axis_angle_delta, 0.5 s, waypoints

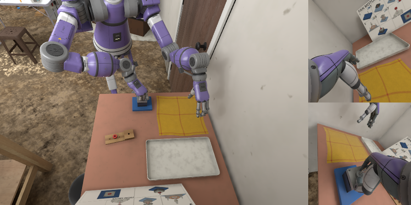R 446 0 869, 1 2 -100, 92 39 2, 8, tips 17 29 106, 18 61 108, 7 44 66, -10 42 59. L 659 200 961, 0 0 -100, -99 17 0, 96, tips 15 12 123, 21 -106 124, 4 -106 125, -13 -107 122. Base. Camera 960 -206 1564, -52 30 -80, 43 90 6

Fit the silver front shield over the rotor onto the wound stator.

right position: 0.0 0.0 -0.4; rotation: -0.44 -0.66 0.61 0.2; gripper: 0.7; thumb: -0.1 0.0 0.0; index: 0.0 -0.1 0.0; middle: 0.0 0.0 0.0; ring: 0.0 0.0 0.0
left position: 0.0 0.0 0.0
base: 0.0 0.0 0.0
